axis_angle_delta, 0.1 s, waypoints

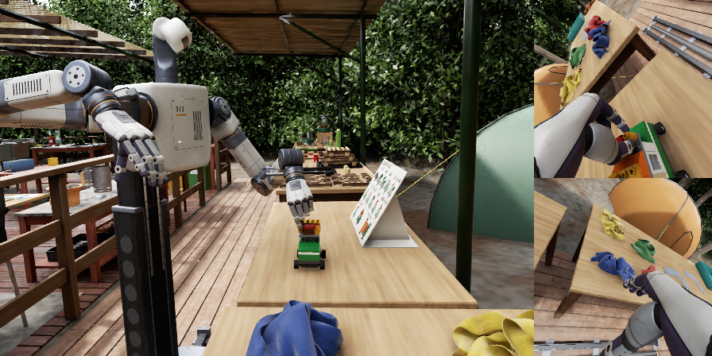R 359 -451 356, 0 0 -100, 100 0 0, 96, tips 15 -12 123, 21 106 124, 4 106 125, -13 107 122, -28 104 102. L 470 81 133, 19 7 -98, -41 91 -1, 4, tips 15 -32 124, 17 -58 126, 7 -45 64, -10 -42 57, -22 -41 51. Base. Camera 967 -1036 468, -47 87 -15, 88 47 -4

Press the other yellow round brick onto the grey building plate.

right position: 0.0 0.0 0.0
left position: 0.3 0.1 -0.4; rotation: 0.94 -0.29 0.18 0.7; gripper: 0.0; thumb: 0.1 -0.9 -0.2; index: 0.1 0.8 -0.3; middle: 0.0 0.1 0.0; ring: 0.0 0.0 0.0; little: 0.0 0.0 0.0
base: 0.0 0.0 0.0
